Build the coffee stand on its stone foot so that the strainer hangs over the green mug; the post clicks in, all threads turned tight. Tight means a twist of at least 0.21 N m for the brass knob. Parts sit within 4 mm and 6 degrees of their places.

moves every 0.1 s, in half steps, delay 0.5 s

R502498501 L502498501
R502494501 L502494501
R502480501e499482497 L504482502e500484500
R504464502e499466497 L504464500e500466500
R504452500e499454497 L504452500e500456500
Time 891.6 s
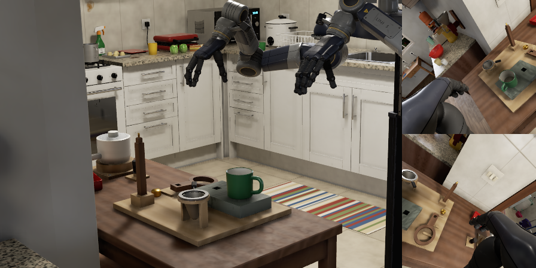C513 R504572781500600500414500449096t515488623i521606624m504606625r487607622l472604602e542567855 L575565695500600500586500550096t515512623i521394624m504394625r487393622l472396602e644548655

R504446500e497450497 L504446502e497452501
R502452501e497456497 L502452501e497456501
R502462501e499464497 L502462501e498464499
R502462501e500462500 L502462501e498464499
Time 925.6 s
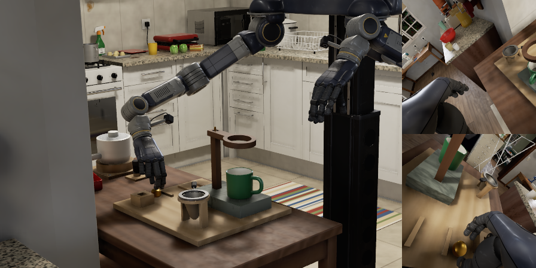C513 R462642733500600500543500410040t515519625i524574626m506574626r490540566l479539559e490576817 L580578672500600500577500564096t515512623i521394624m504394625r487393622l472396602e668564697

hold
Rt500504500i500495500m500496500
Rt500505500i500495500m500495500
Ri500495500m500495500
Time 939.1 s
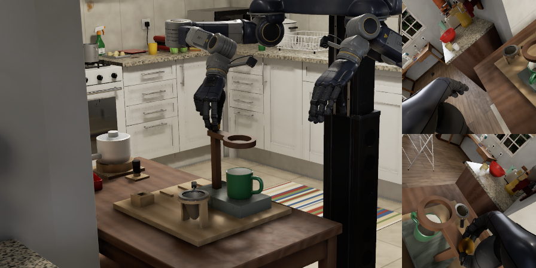C513 R508594722501600500448500414022t515528624i524565625m506565625r490542556l478542551e481537812 L580578672500600500577500564096t515512623i521394624m504394625r487393622l472396602e668564697

R500500504502590501500e546482430
R500498504502588501500e551460433
R501498503502586501500e553450441
R500498504500584500500t501506499i499497500m500495499r500501500e553452448
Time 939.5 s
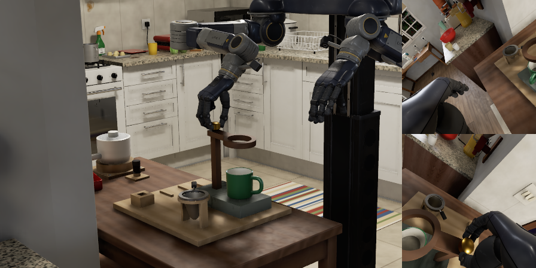C513 R508594722500600500407500463022t515528624i524565625m506565625r490542556l478542551e488538794 L580578672500600500577500564096t515512623i521394624m504394625r487393622l472396602e668564697

R500498504500570500500e545464462
R501498503500548500500e533482473
R502498504500526500500t500503499i500499499m500498499e521488485
Rt500501500i500500499m500500499r500499500
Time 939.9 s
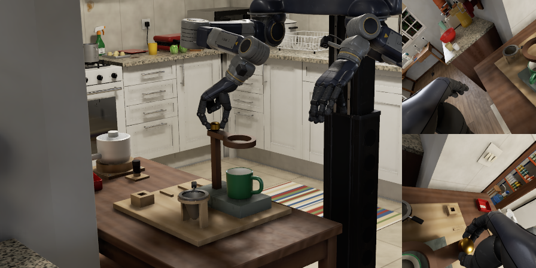C513 R508594722500600500407500536022t516528624i524565625m506565625r490542556l478542551e498531780 L580578672500600500577500564096t515512623i521394624m504394625r487393622l472396602e669564697

R501498503t500499500i500502500m500502500e507490497
Rt500498500i500503500m500503500e509484496
R501498503500492500500t500496500i500504500m500504500
R501500503500478500500t500494500i500506500m500507500r500499502l500499502
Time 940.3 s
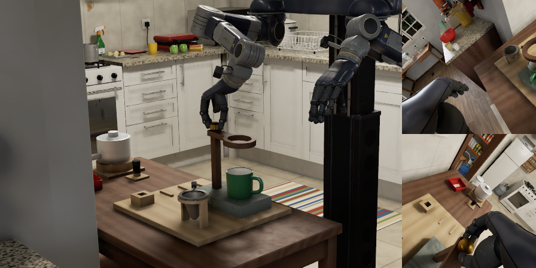C513 R508594722500600501426499568023t516527624i523565625m506565625r490543556l478542551e506525775 L580578672500600500577500564096t515512623i521394624m504394625r487393622l472396602e668564697

R500500504498452499500r500499504l500499503
R498498503500424500500l501498506e476466535
R500498504500406500500r500499506l500499504
R501498506500400500500i500501500l500500503
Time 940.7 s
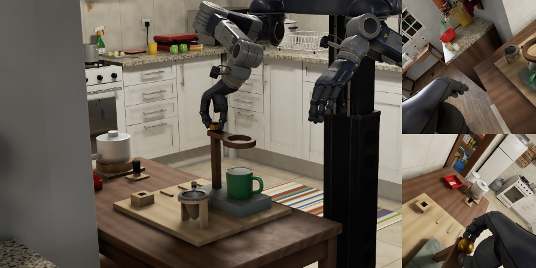C513 R508594722500600501427499568028t516525624i524568625m506567625r490542556l478542551e507522774 L580578672500600500577500564096t515512623i521394624m504394625r487393622l472396602e668564697

R500498504500398500500r500499504l500500502
R501500503500396500500
R501500503498396499500r500500502e454486585
R501500503498396499500l500500501
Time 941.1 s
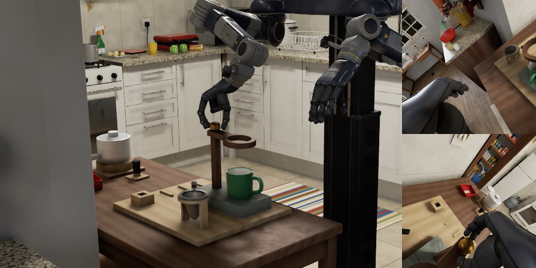C513 R507594722500600501405500531039t515520624i524573625m506574625r490541560l478540555e502516781 L580578672500600500577500564096t515512623i521394624m504394625r487393622l472396602e668564697

R500498504500402500500
R500498504501412498500l501499501
R501498503499420497500l501499501e483506558
R499500502498428499500
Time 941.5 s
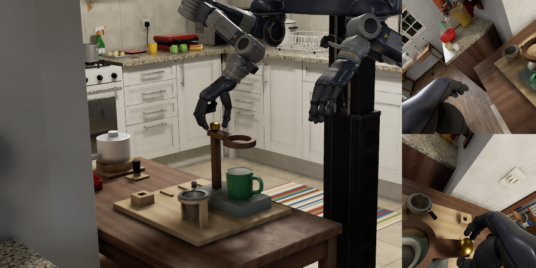C513 R508594722500600500416500446039t515520624i524574625m506574625r491540565l478540558e492512798 L580578672500600500577500564096t515512623i521394624m504394625r487393622l472396602e668564697

R499498502498436499500
R500498500498438499500
R500500500498436499500e475596522
R499500502500432500500e479626511
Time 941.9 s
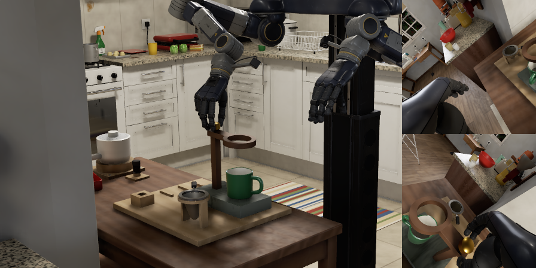C513 R508594722500600501463501407039t515520624i524574625m506574625r491540566l479539559e485513814 L580578672500600500577500564096t515512623i521394624m504394625r487393622l472396602e669564697

R500500504499430502500e492634497
R500498504499420502500e507622469
R501500503500406500500
R502502504502396501500
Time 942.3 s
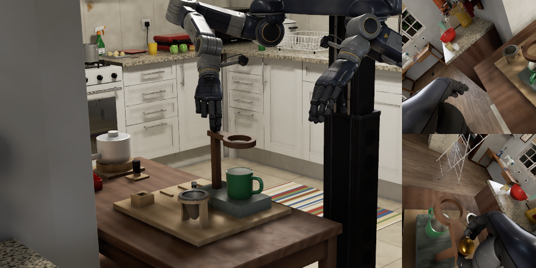C513 R508594722500600500511500401039t515520624i524574625m506574625r491540566l479539560e481526821 L580578672500600500577500564096t515512623i521394624m504394625r487393622l472396602e668564697

R502500501499394502500t500501500m500499500
R502498501499396502500t500505500i500496500m500495500e538486397
R501498503499400502500
R501496503499420502500t499505500i500496500m500495500
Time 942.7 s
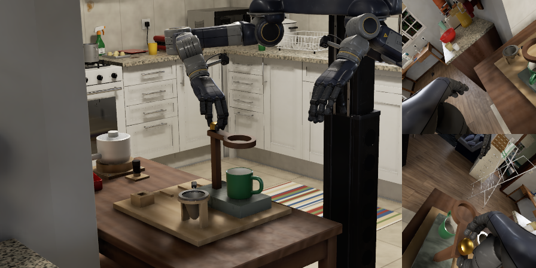C513 R507594722500600500563500422039t515520624i524574625m506574625r491540566l479539560e481550815 L579578672500600500577500564096t515512623i521394624m504394625r487393622l472396602e668564697

R500498504502446501500t499504500i500496500m500495500e535474444
R500498504501472503500t499499500i500496500
R500498504499490502500t500502499i499500500m500499499
Rt501506499i500499500m500499499r499500498l500500499
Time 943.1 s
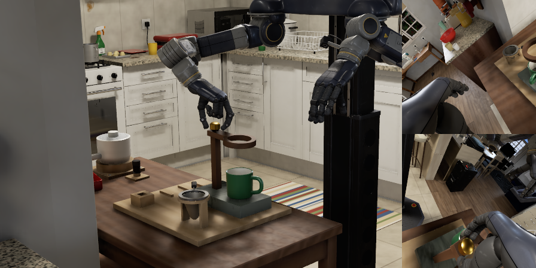C513 R508594722501600499600499498033t516523624i524571625m506570625r491540566l479539560e489549794 L580578672500600500577500564096t515512623i521394624m504394625r487393622l472396602e669564697

Rt501513497i500496499m500496498r500500497l500500497
Rt501510498m500496499l501500497
Rt501507498i500498499r500500497
R502498504500502500500t501507499r500500497l501501497
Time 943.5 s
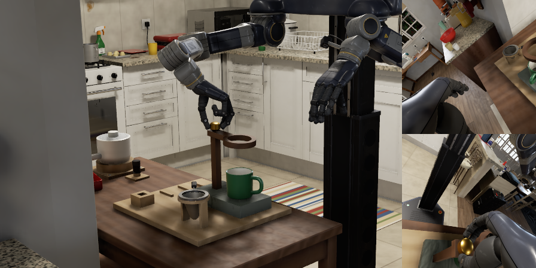C513 R508594722501600500597499524027t515524625i524567625m506566625r491540566l479539560e493545787 L580578672500600500577500564096t515512623i521394624m504394625r487393622l472396602e668564697

R501498506500514500500
R501496506500532500500r500500497l500500498
R501498506500556500500t501508498r500500497l500500498
R501498506500576500500t502509498i499497500m500496499l500500498
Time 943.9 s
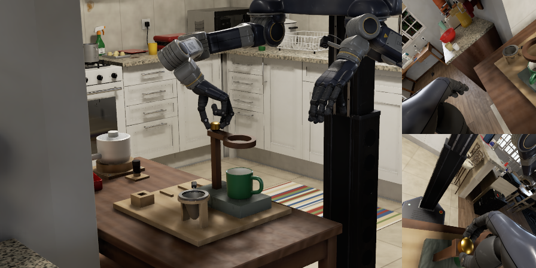C513 R507594722501600500597499524023t515527624i524566625m506565625r491540563l479539557e493545787 L580578672500600500577500564096t515512623i521394624m504394625r487393622l472396602e669564697

R501498506500584500500t502511498r500501498l500501498e464516581
R502498504500586500500
R502498504498588499500i500496499m500494498l500501499
R502498504498588499500r499501499l500501499e480496574
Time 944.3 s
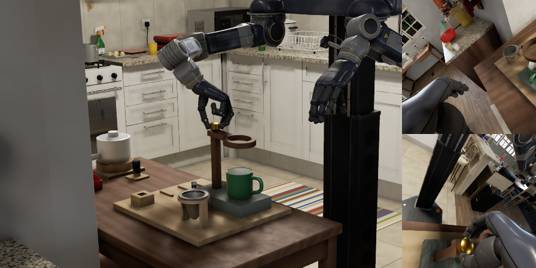C513 R507594722500600500600500507023t514527624i524566624m506565625r491540560l479540554e489548794 L580578672500600500577500564096t515512623i521394624m504394625r487393622l472396602e669564697

R502498504500586500500t503509498m500495499
R502498504499586502500t503507498i499498500m500496499r499501499
R503500502499582502500t503506499m500497499r500502500e491456534
R502500504498576499500t503504499i499499500r500501501l500500501
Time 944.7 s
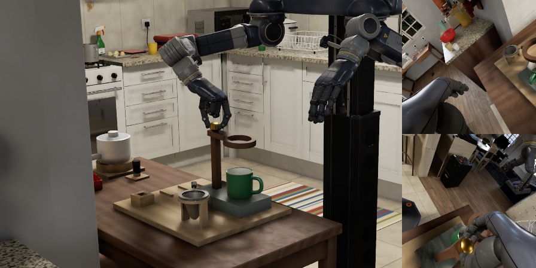C513 R507594722500600501585500447023t514528624i523566625m506565625r491541557l479540552e482551811 L580578672500600500577500564096t515512623i521394624m504394625r487393622l472396602e669564697

R502498504500576500500m500498499r500500502l500499502e499476497
R503500502499576502500t503503499r500499503l501499503
R503500502499578502500t503503499e504480463
R503498502502582501500t503506499i500497499m500496499
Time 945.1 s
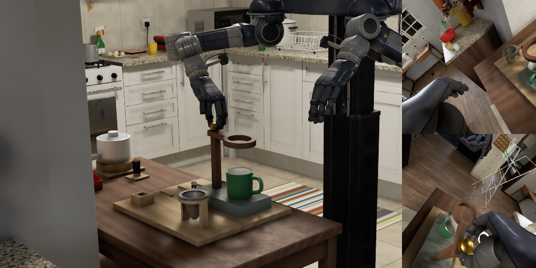C513 R507594722500600500535500406023t514528624i524566625m506565625r490541556l478541551e479544822 L580578672500600500577500564096t515512623i521394624m504394625r487393622l472396602e669564697

R502498501502586501500t503510498i500495499m499494498r500501499l500501499e515488427
R502498501501588503500t502511498m499493498r500501498l500501498
R502498501501588503500r500501497e530496413
R500498500501588503500t502510498l500501498
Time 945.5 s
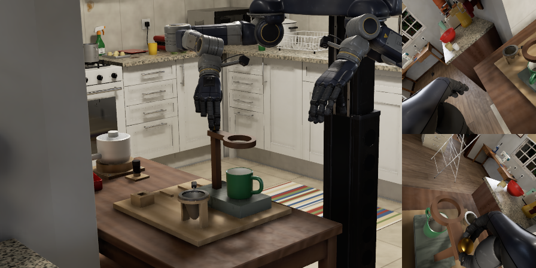C513 R507594722500600500479500402024t514527624i523566625m506565625r490541559l479540553e480539819 L579578672500600500577500564096t515512623i521394624m504394625r487393622l472396602e668564697

R500498500501588503500t502508498i499496499m500495498r500501498e540504417
R501498503501588503500t501506498i499497499e543494423
R501498503502588501500t501505499i500498499m501497498r499500500l500499501e546472430
R501498503502586501500t501504499m501497499r500499502e550452435
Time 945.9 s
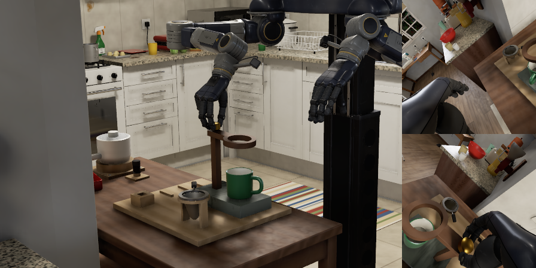C513 R508594722501600500425501434023t515528624i524566625m506565625r490542558l478541553e484538803 L580578672500600500577500564096t515512623i521394624m504394625r487393622l472396602e669564697

R501498503501586503500t501507499m500496499e557444439
R499498502501584503500r500500501e556452448
R499496502500572500500i499497499m500495498r500500499e548464461
R498496503500550500500m500495498e533480473
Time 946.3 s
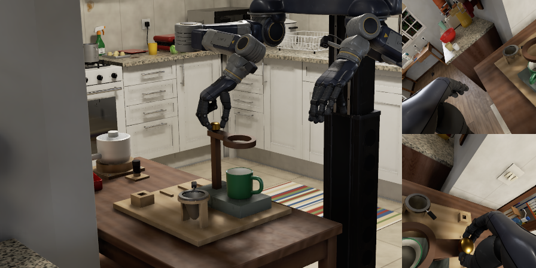C513 R508594722500600500400500494023t515528624i523566625m506565625r490543556l478542551e493536787 L580578672500600500577500564096t515512623i521394624m504394625r487393622l472396602e668564697

R500496504500528500500t501504499i500498500m500497499e520488487
Rt501500500i501500500m499500500r500500501
Rt500499500i500502500m500502500r500500501e508486498
Rt500497500i500503500m500503500
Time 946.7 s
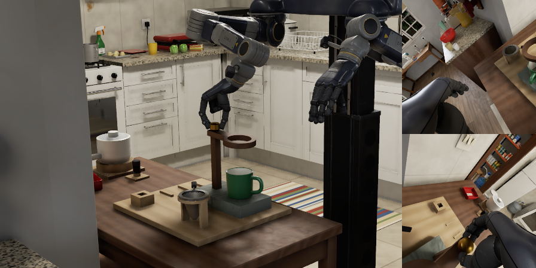C513 R508594722500600501416499554023t515528624i524566625m506565625r490542558l478541552e504525776 L580578672500600500577500564096t515512623i521394624m504394625r487393622l472396602e668564697

R501498506500492500500t500497500i500504500m500504500
R501500506500478500500t500494500i500506500m500507500r500500502l500500502e497488505
R501500503500456500500i500504500r500498503l500500503
R500500504500428500500t500497500r500497504l500500503
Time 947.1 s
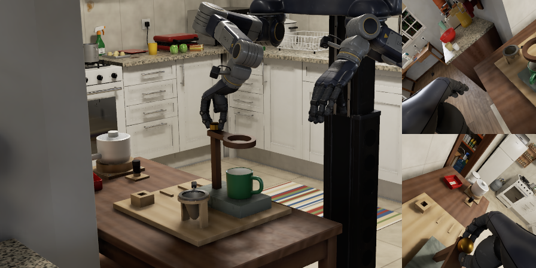C513 R508594722500600501428500569025t515526624i525567625m506566626r490542558l478541552e507522774 L580578672500600500577500564096t515512623i521394624m504394625r487393622l472396602e668564697

R500500504498408499500m500501500r500498504l500500503
R500498504498400499500i499501500r500500502l501498503
R501498503500396500500r500501503l501499503e459472566
R501500503500396500500r500500502
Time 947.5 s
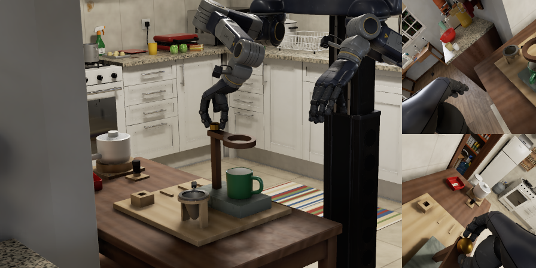C513 R508594722500600501416499555037t515521625i524573625m506573626r490541560l478541554e506519776 L580578672500600500577500564096t515512623i521394624m504394625r487393622l472396602e668564697

R501500503500396500500r500500502
R501498503500396500500l500499501
R500498504498402499500e462502587
R500498504498414499500
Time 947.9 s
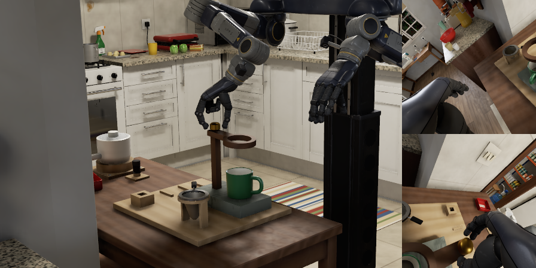C513 R508594722500600500401500484039t515520625i524574625m506574626r490540564l478539558e497513789 L580578672500600500577500564096t515512623i521394624m504394625r487393622l472396602e668564697

R501500503501422498500e485498554
R501500503501428498500
R497498501498434499500e484524537
R498498499498438499500
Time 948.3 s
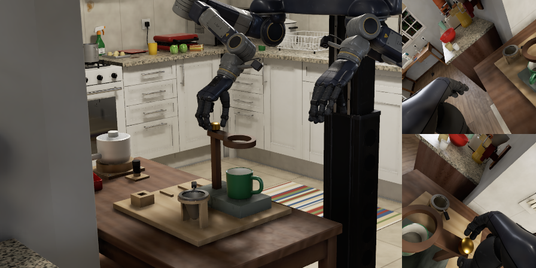C513 R508594722499600501434500425039t515520625i523574625m506574626r490540566l479539559e487512807 L580578672500600500577500564096t515512623i521394624m504394625r487393622l472396602e668564697

R500498500498438499500e470594529
R501500503498434499500e472634523
R500500504500430500500e487638502
R500500504499422502500e504624474
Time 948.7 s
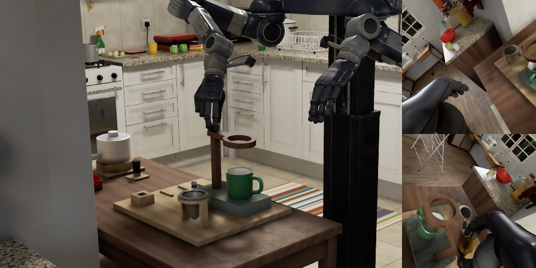C513 R508594723500600501486501401039t515520625i523574625m506574626r490540566l478539559e484514818 L580578672500600500577500564096t515512623i521394624m504394625r487393622l472396602e668564697

R501500503499408502500e516590444
R501500503502398501500
R502500501502394501500
R502498501499396502500t500505500i500496500m500495500e534482399
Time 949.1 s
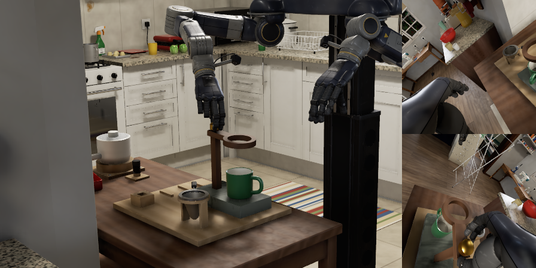C513 R508594722501600500533500406039t515520625i523574625m506574626r490540566l478539559e479538821 L580578672500600500577500564096t515512623i521394624m504394625r487393622l472396602e668564697

R502498504499400502500
R500496504499416502500t500505500i500496500m500495500
R501498503500440500500t500505500i500496500m500495500
R501498503502466501500t500499500i500496500
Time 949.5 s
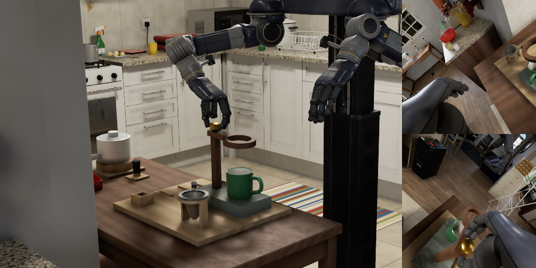C513 R507594722501600500586500449039t515520625i523574625m506574626r490540566l478539559e484551806 L580578672500600500577500564096t515512623i521394624m504394625r487393622l472396602e668564697

R500498504501486503500t500501499i500501500m500499499
Rt500506499i500500499m500499499r500501499l501500499
Rt501511497i500498499m500497498r500500497l501500497
Rt501512497i500496499
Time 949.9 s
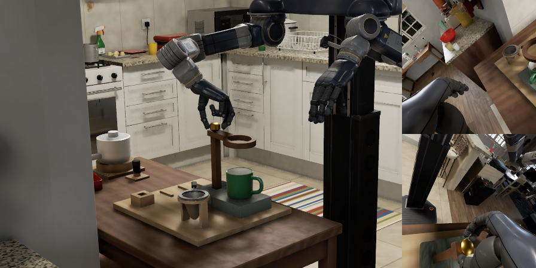C513 R508594722501600500599499514030t515524625i523570625m506569626r490540566l478539559e492547788 L580578672500600500577500564096t515512623i521394624m504394625r487393622l472396602e669564697

Ri500496500m500496499r500500497l501500497
R504498505500502500500t501510498r500500497l501501497
R504498505500512500500m500495499r500500497
R502498504500528500500r500500497l500500498e484502525
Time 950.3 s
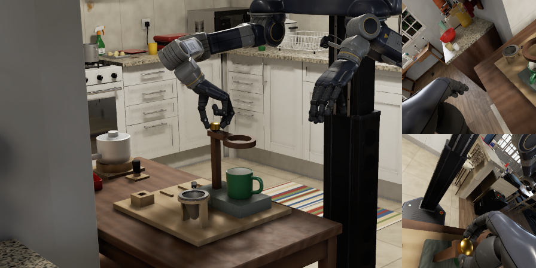C513 R508594722501600500597499525027t515526624i523568625m506566625r490540565l479539559e493546786 L580578672500600500577500564096t515512623i521394624m504394625r487393622l472396602e668564697

R501500506500552500500m500496499r500500497l500500498
R501500506499572502500
R501498506498582499500r499501498l500501498e462518584
R502498504498586499500
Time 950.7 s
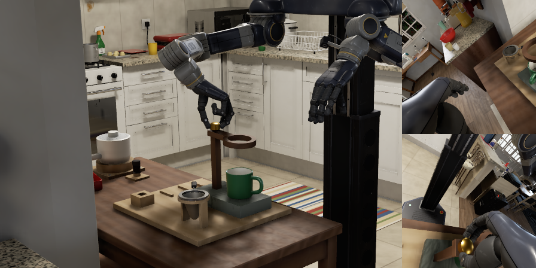C513 R507594722500600500597500523024t515527624i524566625m506565625r491540561l479539555e493546787 L580578672500600500577500564096t515512623i521394624m504394625r487393622l472396602e669564697

R502498504500588500500l500501499
R502498504500588500500t503510498r500502499l500501499e479496576
R502500504498588499500
R502498504497588501500
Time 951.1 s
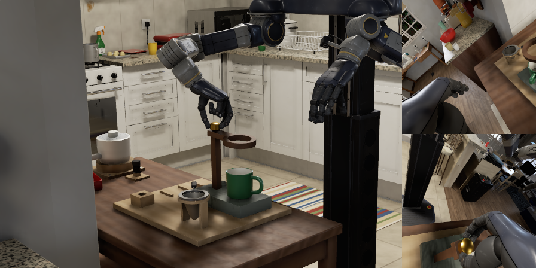C513 R507594722500600500598501481023t514527624i524565625m506565625r491540558l479540553e485549802 L580578672500600500577500564096t515512623i521394624m504394625r487393622l472396602e669564697

R502498504499584502500e492456532
R502500504500578500500
R502500504500576500500e499468502
R501498503499576502500
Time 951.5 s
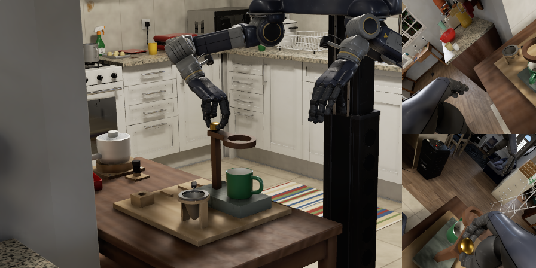C513 R507594722500600501566500425023t514528624i524566625m506566625r490542557l478541551e480549818 L580578672500600500577500564096t515512623i521394624m504394625r487393622l472396602e669564697

R502498501499578502500
R502498501499582502500e507484450
R501498503499586502500e514486431
R501498503499588502500
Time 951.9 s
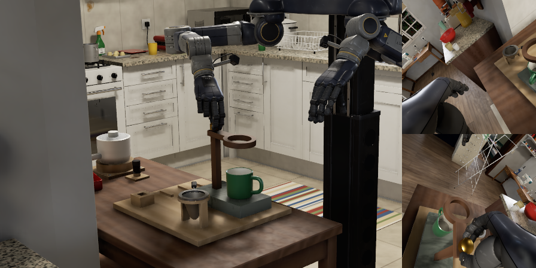C513 R507594722500600500510500401023t514529624i524566625m506566625r490542556l478541551e479540822 L580578672500600500577500564096t515512623i521394624m504394625r487393622l472396602e669564697

R502498501502588501500e529494415
R499498502502588501500t502507498i499496498m500494497r500501499l500501500
R499496502501588503500e537506417
R499496502501588503500
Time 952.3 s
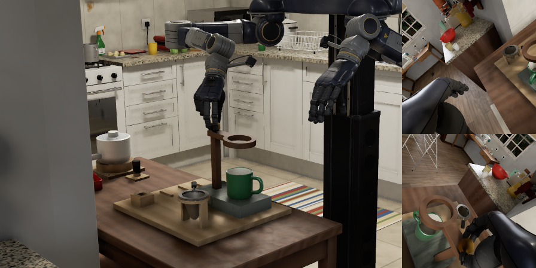C513 R508594723500600500446500416023t515529624i524567625m506566625r490542556l478541551e481537813 L580578672500600500577500564096t515512623i521394624m504394625r487393622l472396602e669563697

R501498503501588503500e546488425 Le500498500
R502498504502588501500e548460434
R501496503502586501500e553444441
R500496504499584502500e553446448
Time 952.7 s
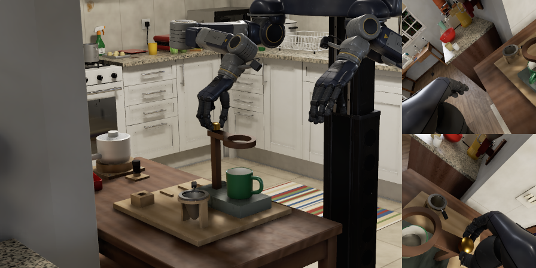C513 R508594722501600500409501459023t515529624i524567625m506566625r490543556l478542551e487537796 L580578672500600500577500564096t515512623i521394624m504394625r487393622l472396602e668564697

R500494504499576502500e547464459
R500494504500556500500e535478470
R500494504500532500500t500505499i500498500m500497499e523486481
Rt500501500i500499500m500499500e512488491
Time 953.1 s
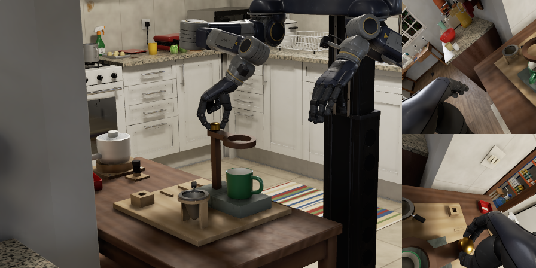C513 R508595722500600501405500531023t516528624i524567624m507565624r490543556l478542551e498531781 L580578672500600500577500564096t515512623i521394624m504394625r487393622l472396602e669563697

Rt500499500i500501500m500501500e508490495
R501496503500500500500t500498500i500503500m500503500e509488496
R501498503500496500500t500497500i500504500m500504500e507490497
R501500503500482500500t500497500i500505500m500504500e500488504
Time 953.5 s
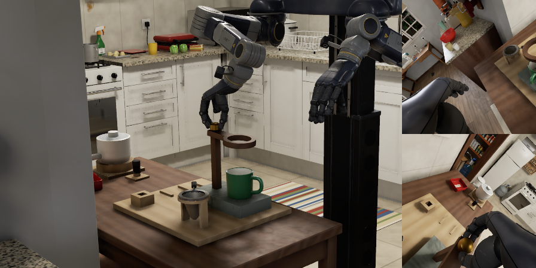C513 R508594722500600500426500567023t516528624i524567624m507565624r490543556l478542551e505525775 L580578671500600500577500564096t515512623i521394624m504394625r487393622l472396602e669563697

R500502504500460500500t500496500i500502500m500504500r500499502l500499501
R500500504500432500500i500501500m500503500r500498504l500498504
R500498504500412500500t500497500i500501501m500503500l501498506
R500498504500402500500r500499506l501499503
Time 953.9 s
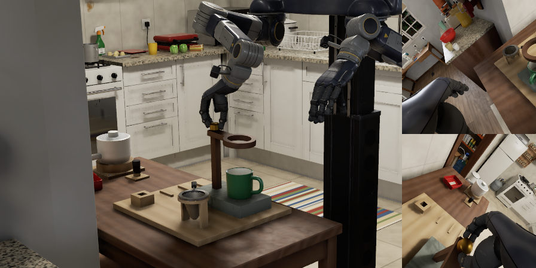C513 R508594722500600500427499569028t516525624i524569624m507568625r490543556l478542551e507522774 L580578672500600500577500564096t515512623i521394624m504394625r487393622l472396602e669563697

R502498504500396500500l500500502e457472565
R502498504498396499500i500501500r500500504l500500502e458470575
R501500503499396497500
R501500503501396498500r500500502
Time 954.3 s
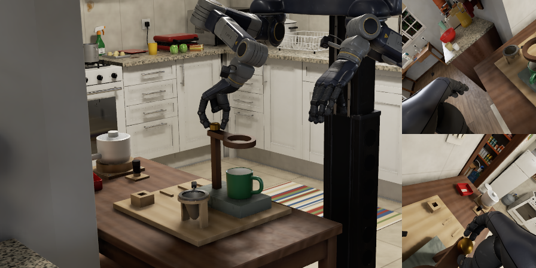C513 R508594722500600501407499536036t515522624i524572624m507572625r490541558l478541553e502517781 L580578672500600500577500564096t515512623i521394624m504394625r487393622l472396602e669563697

R501498503500400500500l500500502
R501498503498410499500
R500500504498418499500r500499501e482502559
R499500502498426499500l501499501
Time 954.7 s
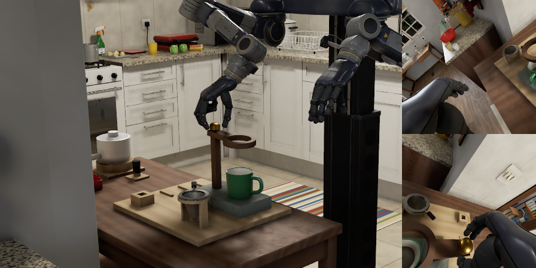C513 R508594722500600500413500451039t515520624i524574625m507574625r490541564l478540557e492512797 L580578672500600500577500564096t515512623i521394624m504394625r487393622l472396602e669563697

R497498501498434499500
R499498502500438500500
R499498502500436500500e476582523
R501500503500432500500e476620520
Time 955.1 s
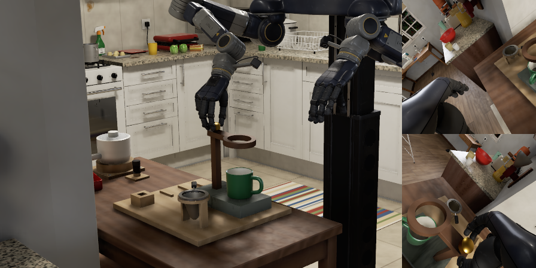C513 R508594723500600501458500409039t515520624i524574625m507574625r490541565l478540559e485513813 L580578672500600500577500564096t515512623i521394624m504394625r487393622l472396602e669563697

R501500503498430499500e488636504
R501500503500424500500e503628476
R501500503502410501500e516594448
R501500503499400502500
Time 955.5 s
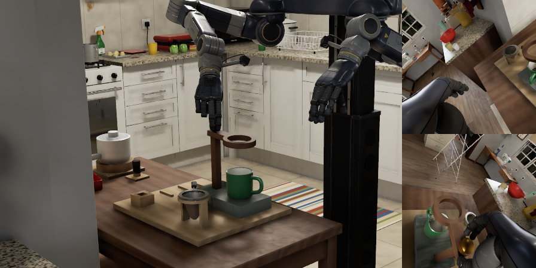C513 R508594722499600500507500400039t515520624i524574625m507574625r490540566l479539560e481523821 L580578672500600500577500564096t515512623i521394624m504394625r487393622l472396602e669563697

R501500503499394502500
R501500503500396500500t500504500i500495500m500496500e534486396
R502498501500400500500
R501496503499412502500t499504500i500495500m500496500
